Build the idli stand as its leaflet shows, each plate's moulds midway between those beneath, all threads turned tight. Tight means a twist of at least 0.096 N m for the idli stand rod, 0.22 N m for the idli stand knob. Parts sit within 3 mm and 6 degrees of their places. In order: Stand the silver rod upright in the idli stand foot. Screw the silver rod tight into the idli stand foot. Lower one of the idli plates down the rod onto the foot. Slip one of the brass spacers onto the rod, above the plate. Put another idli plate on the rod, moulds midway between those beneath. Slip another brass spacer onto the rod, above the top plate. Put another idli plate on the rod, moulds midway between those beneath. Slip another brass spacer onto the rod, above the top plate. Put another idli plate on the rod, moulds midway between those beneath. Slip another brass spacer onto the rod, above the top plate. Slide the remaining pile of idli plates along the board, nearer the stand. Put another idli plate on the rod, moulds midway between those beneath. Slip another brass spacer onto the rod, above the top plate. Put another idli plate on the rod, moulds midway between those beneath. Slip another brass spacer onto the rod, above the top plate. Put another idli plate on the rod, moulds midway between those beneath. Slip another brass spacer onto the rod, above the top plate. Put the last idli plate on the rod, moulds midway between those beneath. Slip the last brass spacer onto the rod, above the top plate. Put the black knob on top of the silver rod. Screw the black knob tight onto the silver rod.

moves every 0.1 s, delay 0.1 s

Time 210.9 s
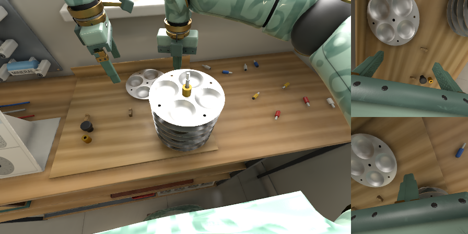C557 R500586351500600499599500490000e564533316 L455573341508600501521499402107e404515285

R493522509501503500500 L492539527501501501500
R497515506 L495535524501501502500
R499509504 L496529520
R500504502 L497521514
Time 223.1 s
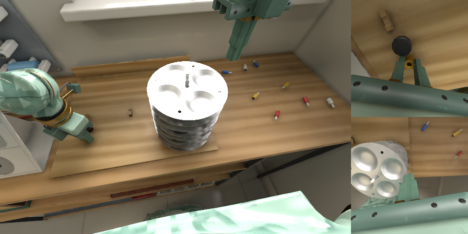C557 R528546315500600499594500534000e597510302 L429606298500600500594500465020e374524259

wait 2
R503498500 L501493499500500500490
R507497502 L502485500
R512496503 L507475501500502500500
R515496504 L514468501500504500500
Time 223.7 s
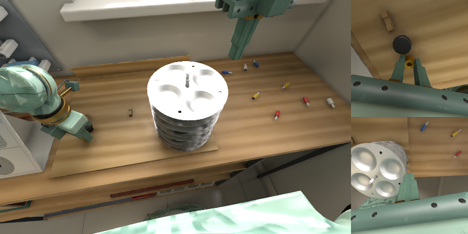C557 R530546315500600499594500534000e599510301 L430603298500600500594500465020e375522258

R516495505 L522464502500506500500
R516495505 L529463503500507500500
R513496504 L533464504499508500500
R509497502 L535464504499509500500
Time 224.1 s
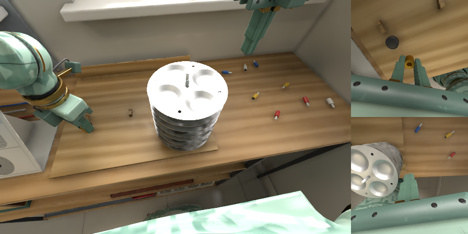C557 R537544318500600499594500534000e603510297 L439588299500600501590500457020e380512262

R504498501 L535464504500510500500
L535464504500510500500
L535464504500509499500
L536464504500509499500
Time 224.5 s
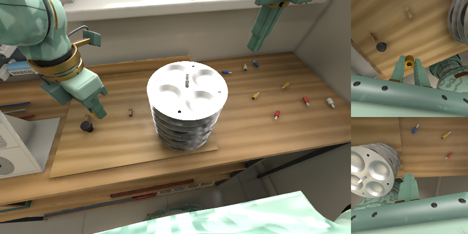C557 R539543318500600499594500534000e605510296 L454572301499600500583501444020e391501269

L536464504500510500500
L535465504500510500500
L533470504500511500500
L532475503500513500500
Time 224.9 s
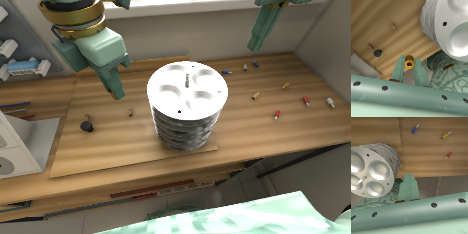C557 R539543318500600499594500534000e605509296 L470556302500600500574500433020e405492272

L531479503500515499500
L530483504501516499500
L529487504501516500500
L528488503500516500500
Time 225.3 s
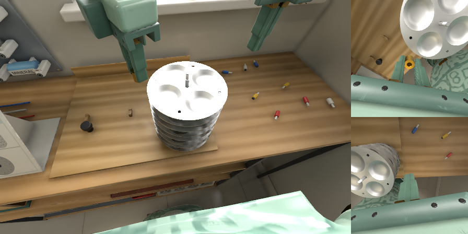C557 R539543318500600499594500534000e605509296 L484547304500600500557500418020e417489276

L530489503500515500500
L530490503500512500500
L530491503501508499500
L528492503501504499500
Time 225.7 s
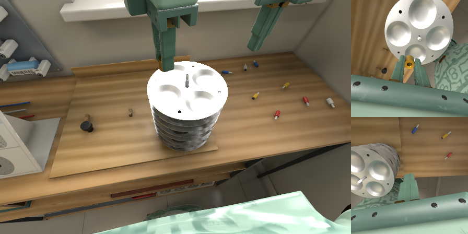C557 R539543318500600499594500534000e605509296 L497542306499600499537500407020e430489280

L520495502500502500500
L512497501
R500500499 L507498500
hold
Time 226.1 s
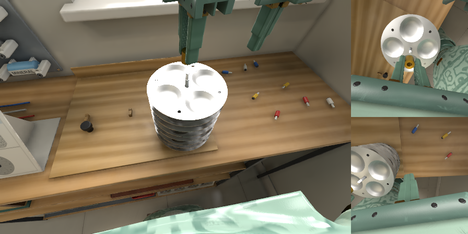C557 R539543318500600499594500534000e605510296 L506540307500600500533500406020e439489281

hold
L500500500
hold
hold
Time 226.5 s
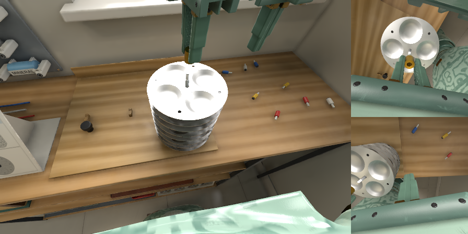C557 R539543318500600499594500534000e605510296 L507540307500600500533500406020e439489281

L499508498
L499516497
L499514498
L499507499
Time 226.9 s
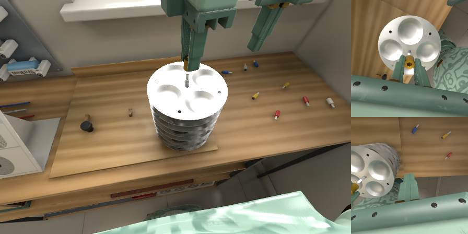C557 R539543318500600499594500534000e605510296 L507544306500600500533500406020e439491282

L500505499
L500505499
L500503499
hold
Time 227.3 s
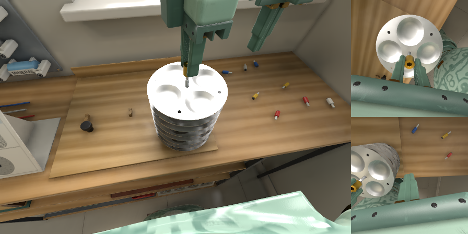C557 R539543318500600499594500534000e605510296 L507547306500600500533500406020e438492283

hold
L500504499
L500508500
L500509500
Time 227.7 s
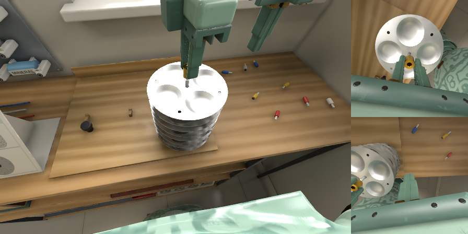C557 R539543318500600499594500534000e605510296 L507548306500600500533500406020e438493283

L500507499
L500504499
hold
hold
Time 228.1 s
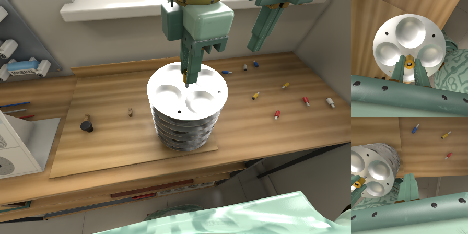C557 R539543318500600499594500534000e605510296 L507551306500600500534500406020e438494284

hold
L500502499
L500506499
L500508499
L500508499
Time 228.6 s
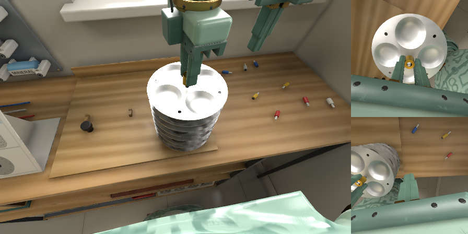C557 R539543318500600499594500534000e605510296 L507553306500600500533500406020e438495285

L500506499
L500503500500500500514
L500501499
hold
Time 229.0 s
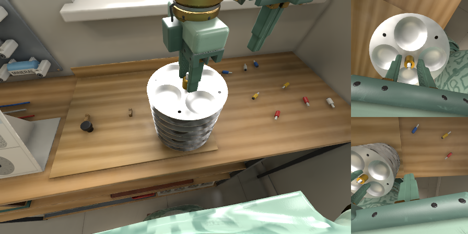C557 R539543318500600499594500534000e605510296 L507555306500600500534500406034e437496286

hold
hold
L500500500
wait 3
L498497498
L494495497501500500505
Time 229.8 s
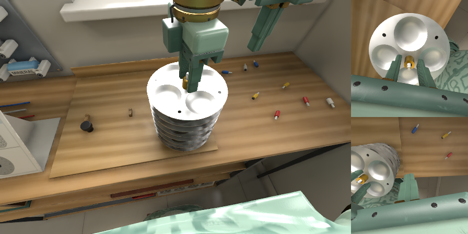C557 R539543318500600499594500534000e605510296 L506556306500600500533500406034e437497286

L486494495
L479494494500501500504
L469494495499502500500
L460494497499504500500
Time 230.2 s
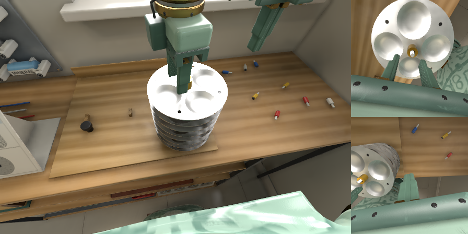C557 R539543318500600499594500534000e605510296 L499553305500600500532500405043e431495284

L455496502500506500500
L453499507500509500500
L453503510499511501500
L453509510499512501504
